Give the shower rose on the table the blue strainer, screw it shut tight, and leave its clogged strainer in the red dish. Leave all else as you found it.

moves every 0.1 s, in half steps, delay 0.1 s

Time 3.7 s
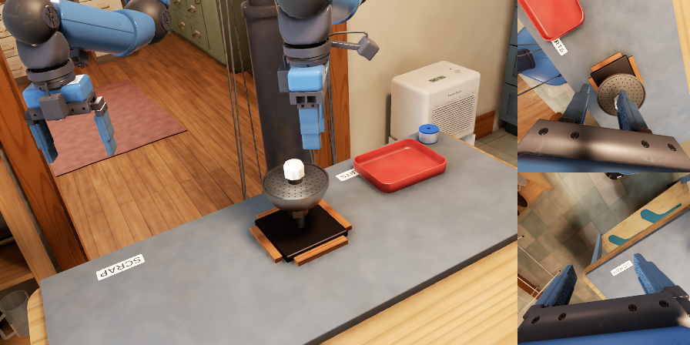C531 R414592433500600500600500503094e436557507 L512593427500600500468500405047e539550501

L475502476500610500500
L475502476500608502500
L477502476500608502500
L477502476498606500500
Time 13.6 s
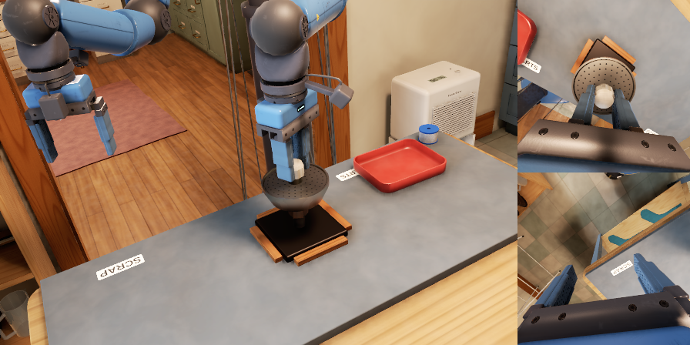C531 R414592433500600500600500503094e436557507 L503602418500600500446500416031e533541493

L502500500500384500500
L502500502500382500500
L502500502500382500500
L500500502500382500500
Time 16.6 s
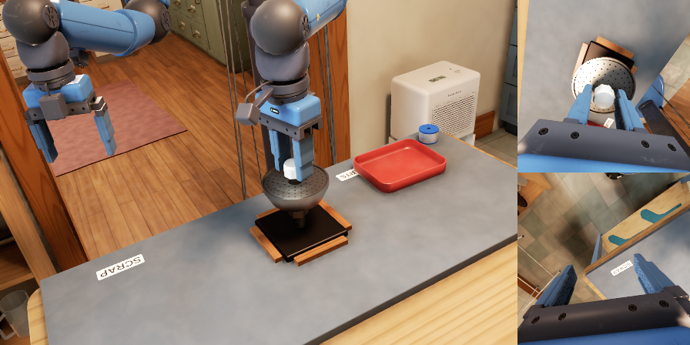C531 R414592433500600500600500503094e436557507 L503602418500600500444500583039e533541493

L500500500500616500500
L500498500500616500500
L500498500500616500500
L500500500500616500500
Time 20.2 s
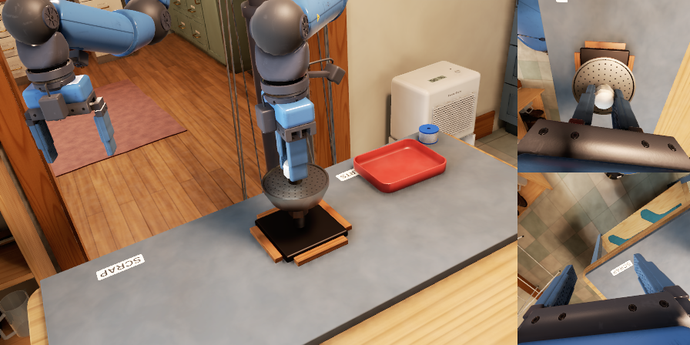C531 R414592433500600500600500503094e436557507 L503602418500600500543500410030e533541493

L500498502500382500500
L500498502500382500500
L500498502500384500500
L500498502500384500500
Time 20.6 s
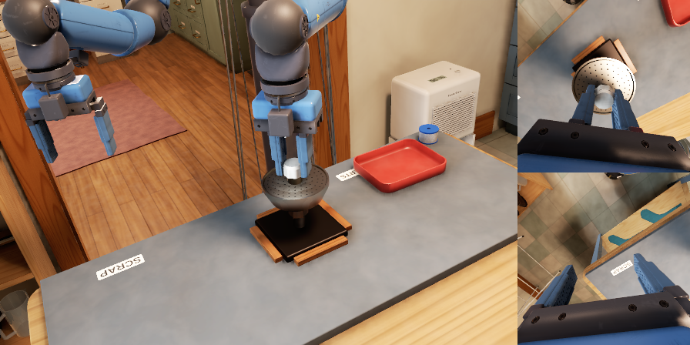C531 R414592433500600500600500503094e436557507 L503602418500600500597500478030e533541493

L500498502500384500500
L500498502500384500500
L500498502500382500500
L500498502500382500500
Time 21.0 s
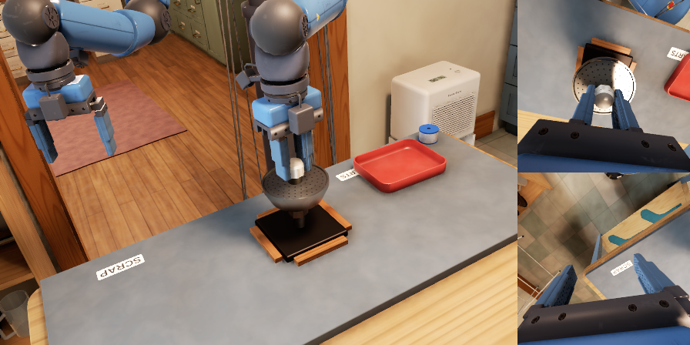C531 R414592433500600500600500503094e436557507 L503602418500600500571500570030e533541493

L500498502500384500500
L500498502500384500500
L500498502500382500500
L500498502500382500500
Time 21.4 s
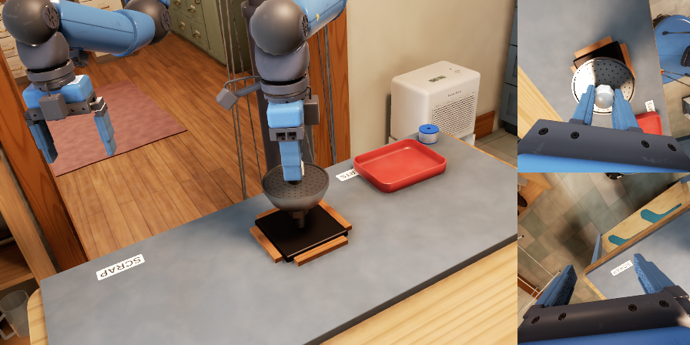C531 R414592433500600500600500503094e436557507 L503602418500600500501500600030e533541493

L500498502500384500500
L500498502500392500510
L500498500500432500509
hold
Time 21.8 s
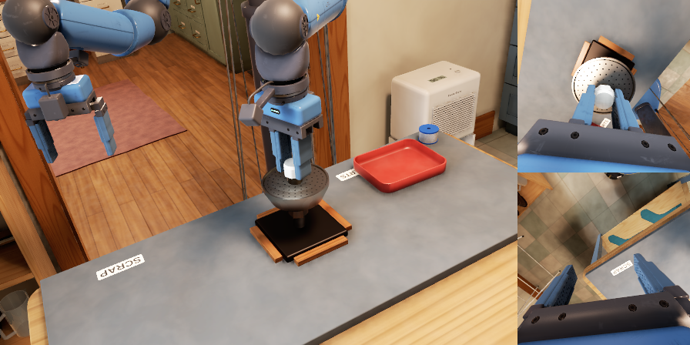C531 R414592433500600500600500503094e436557507 L503602418500600500424500565030e533541493

L500498500500496500500
hold
hold
hold
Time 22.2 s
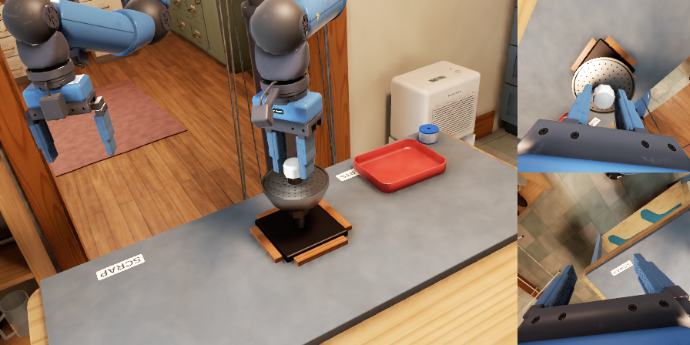C531 R414592433500600500600500503094e436557507 L503602418500600500417500556039e533541492

hold
L500500502500550500500
L500500502500600500500
L500500502500616500500
L500498500500616500500
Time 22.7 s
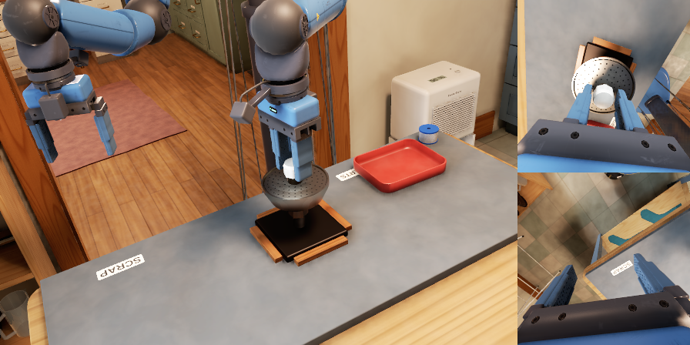C531 R414592433500600500600500503094e436557507 L503602418500600500453500588039e533541493

L500498500500616500500
L500500500500616500500
L500500500500616500500
L500500500500616500500
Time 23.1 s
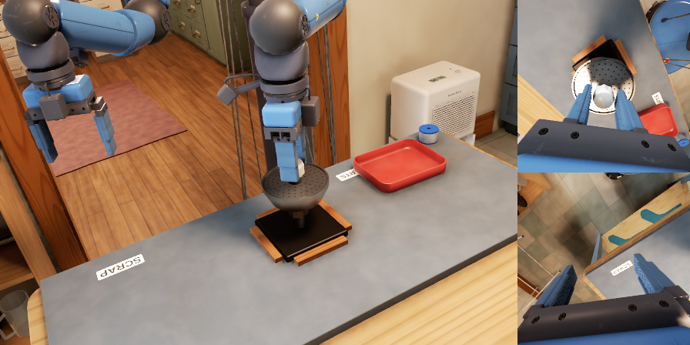C531 R414592433500600500600500503094e436557507 L503602418500600500540500592039e533541493

L500500502500616500500
L502500502500616500500
L500498500500616500500
L500498500500616500500
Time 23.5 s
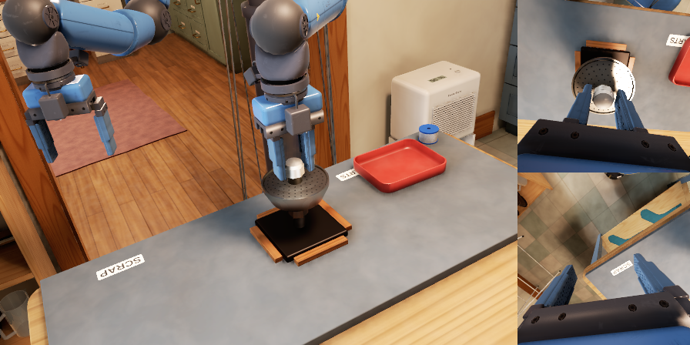C531 R414592433500600500600500503094e436557507 L503602418500600500596500527039e533542493

L500500500500616500500
L500500500500616500500
L500498500500616500500
L500498502500616500500
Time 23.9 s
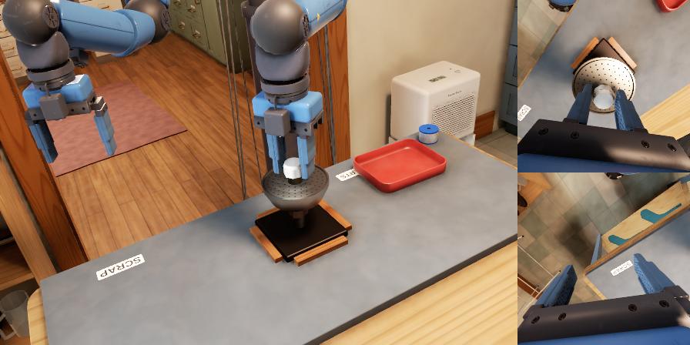C531 R414592433500600500600500503094e436557507 L503602418500600500581500442039e533541493

L500500502500616500500
L500500500500616498500
L500498500500616498500
L500498500500616500500
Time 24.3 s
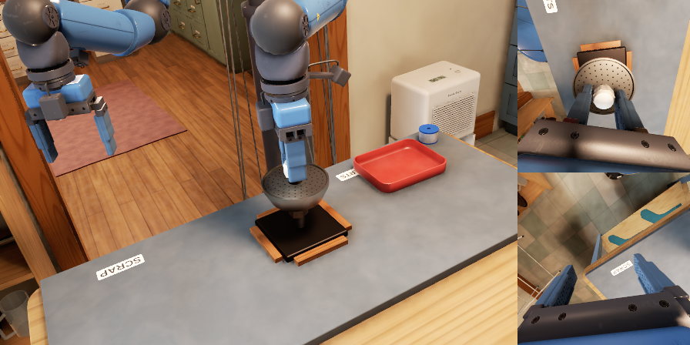C531 R414592433500600500600500503094e436557507 L503602418500600500505500400039e533541493

L500500500500614500500
L500500500500616500500
L500500502500616500500
L500500502500616500500
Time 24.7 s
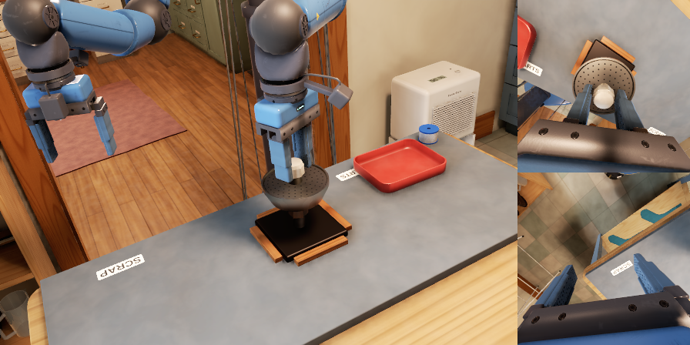C531 R414592433500600500600500503094e436557507 L503602418500600500426500433039e533541493

L500500500500616500500
L500498500500608500485
L500498500500570500500
L500500500500522500500
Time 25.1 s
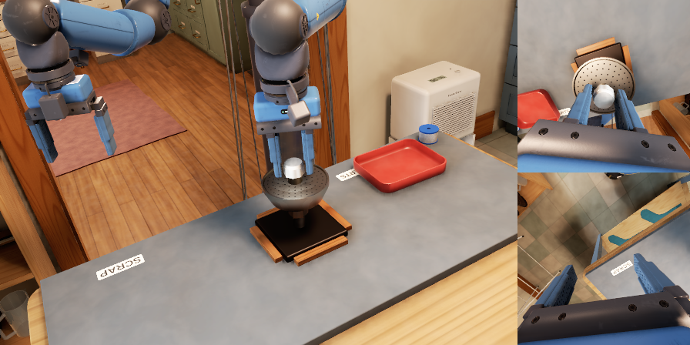C531 R414592433500600500600500503094e436557507 L503602418500600500400500509039e533541493

L500500500500458500500
L500498502500406500500
L500498502500386500500
L500498502500384500500
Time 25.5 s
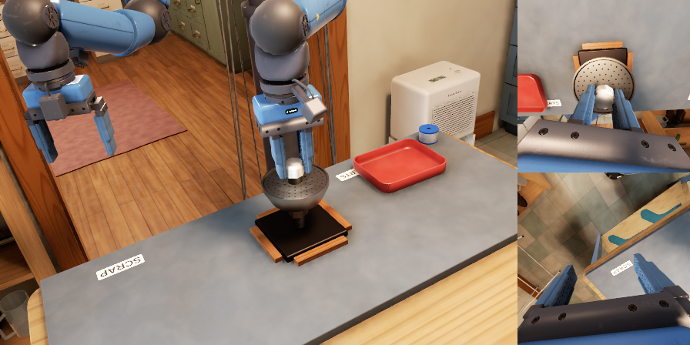C531 R414592433500600500600500503094e436557507 L503602418500600500405500467031e533541493

L500498502500384500500
L500498502500382500504
L500498502500382500500
L500498502500384500500
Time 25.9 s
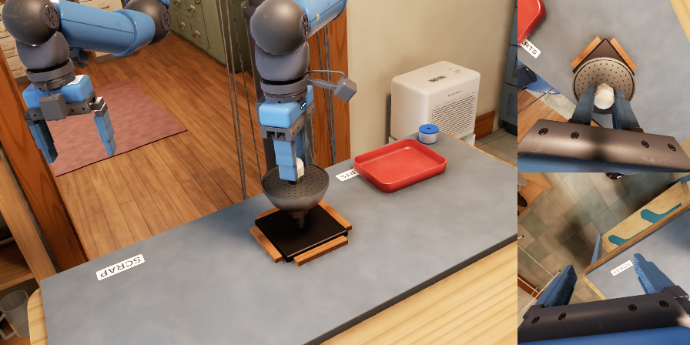C531 R414592433500600500600500503094e436557507 L503602418500600500467500406031e533541493

L500498502500384500500
L500498500500382500500
L500498500500384500500
L500498502500384500500
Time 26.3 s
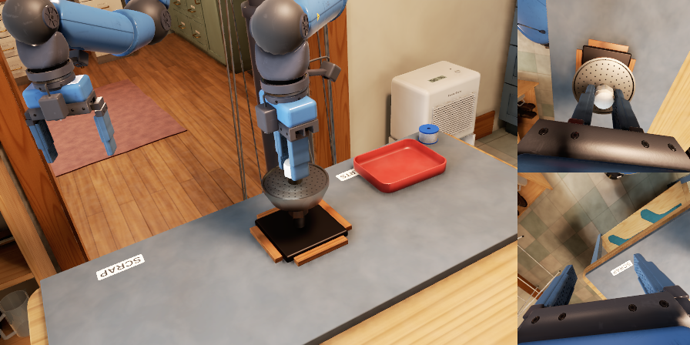C531 R414592433500600500600500503094e436557507 L503602418500600500553500415031e533541493

L500498502500382500500
L500498502500382500500
L500498502500384500500
L500498502500384500500
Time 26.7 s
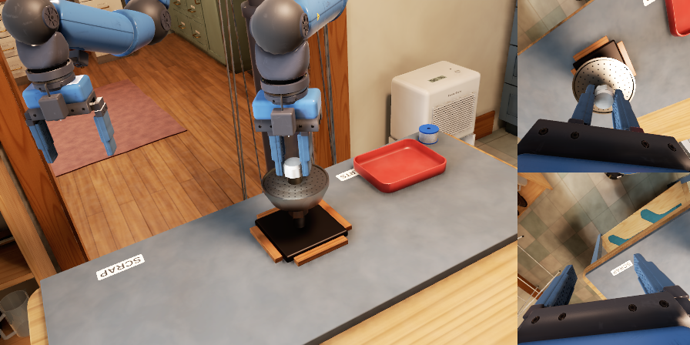C531 R414592433500600500600500503094e436557507 L503602418500600500599500489031e533542493

L500498500500384500500
L500498500500384500500
L500498502500382500500
L500498502500382500500
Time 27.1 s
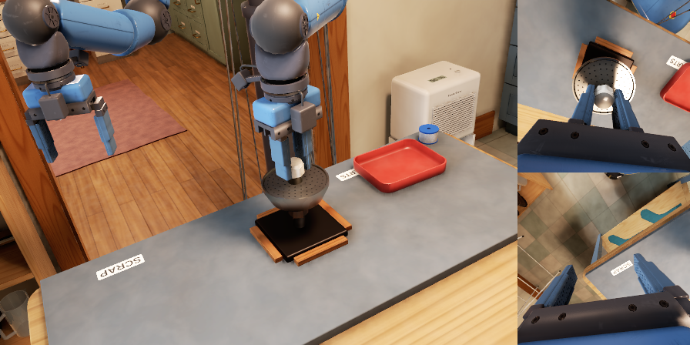C531 R414592433500600500600500503094e436557507 L503602418500600500571500570031e533541493

L500498502500384500500
L500498502500384500500
L500498502500382500500
L500498502500382500500
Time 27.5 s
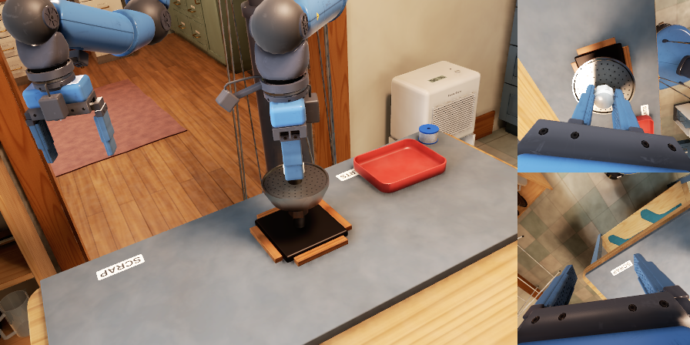C531 R414592433500600500600500503094e436557507 L503602418500600500489500599031e533541493

L500498502500384500500
L500498502500392500510
L500498502500432500508
L500498502500476500500
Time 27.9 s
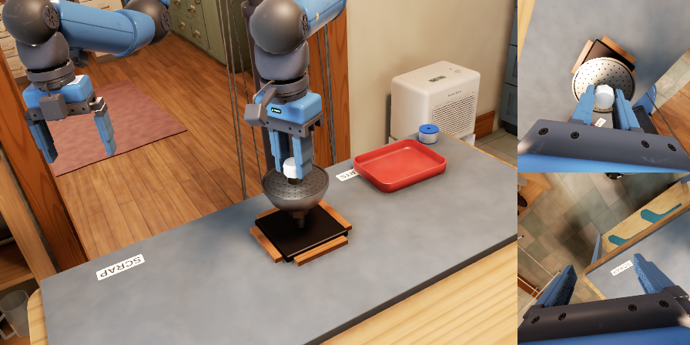C531 R414592433500600500600500503094e436557507 L503602418500600500420500560031e533541493

hold
hold
L500500500
hold
hold
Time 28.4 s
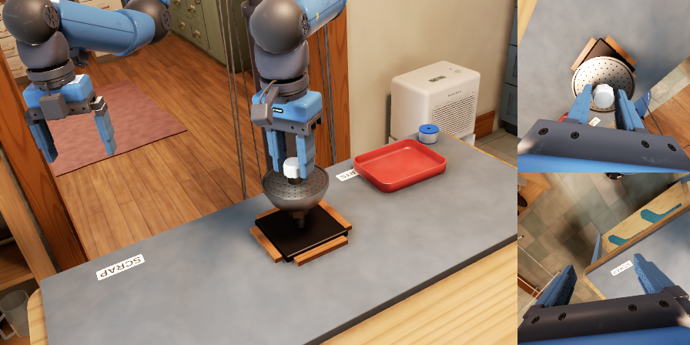C531 R414592433500600500600500503094e436557507 L503602418500600500417500556039e533541493

L500500500500544500500
L500500500500588500500
L500498500500602500500
L500498502500604500500
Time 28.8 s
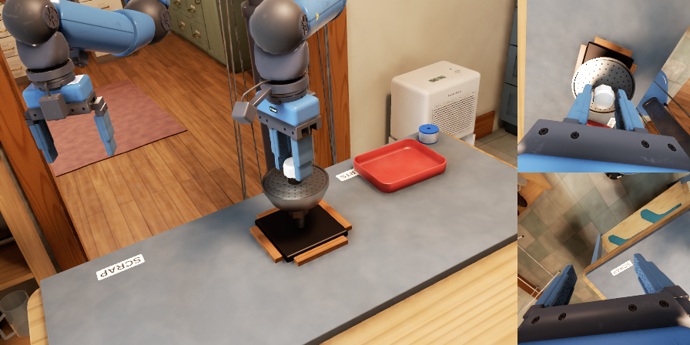C531 R414592433500600500600500503094e436557507 L503602418500600500448500586039e533541493

L502500502500604500500
L502500500500604500500
L500498500500604500500
L500498500500602500500
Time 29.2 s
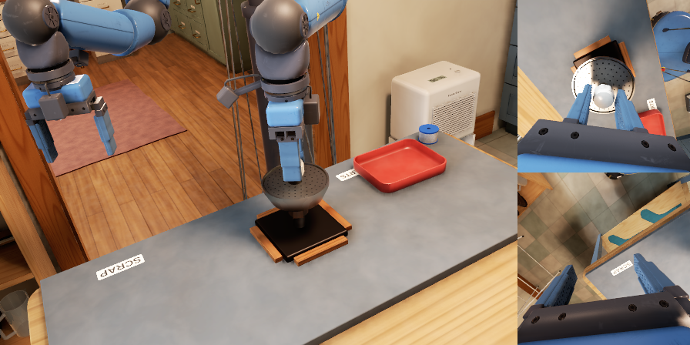C531 R414592433500600500600500503094e436557507 L503602418500600500526500597039e533542493

L500500500500602500500
L500500500500604500500
L500500500500604500500
L500500502500604500500
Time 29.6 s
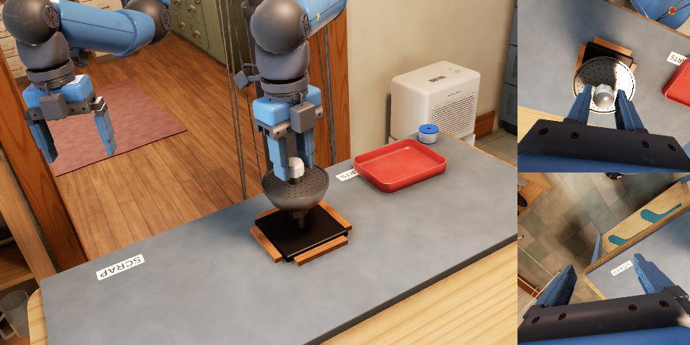C531 R414592433500600500600500503094e436557507 L503602418500600500587500549039e533542493

L500498502500602500500
L500498500500596500485
L500500500500564500500
L500500500500520500500
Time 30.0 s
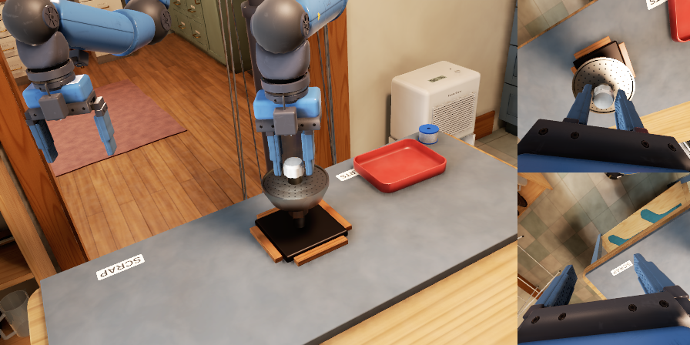C531 R414592433500600500600500503094e436557507 L503602418499600500597501475032e533542493

L500498502500462498500
L500498502500416500500
L500498502500398500500
L500498502502394500500
